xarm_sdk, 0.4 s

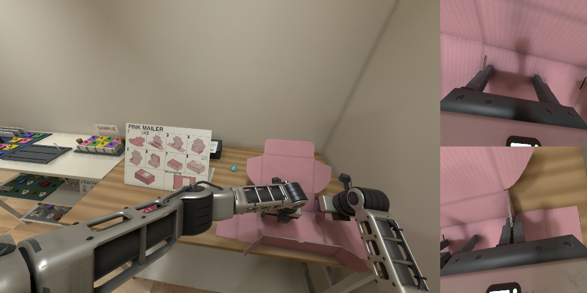R 530 -275 62, 46 6 -89, 13 -99 0, 3. L 485 -112 17, 26 2 -97, 9 -100 0, 85. Base. Camera 122 22 573, 80 20 -57, 24 -97 0
right.set_servo_cartesian([530.4, -275.4, 62.1, 179.9, -27.4, 7.3])
right.set_gripper_position(25)
left.set_servo_cartesian([485.3, -112.3, 16.7, 179.9, -15.0, 5.2])
left.set_gripper_position(657)
base.move(0.0, 0.0, 0.0)

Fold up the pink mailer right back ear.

right.set_servo_cartesian([509.5, -276.2, 37.3, 180.3, -20.7, 8.3])
right.set_gripper_position(24)
left.set_servo_cartesian([486.4, -108.2, -0.1, 179.9, -14.7, 6.6])
base.move(-0.1, 0.1, 0.0)
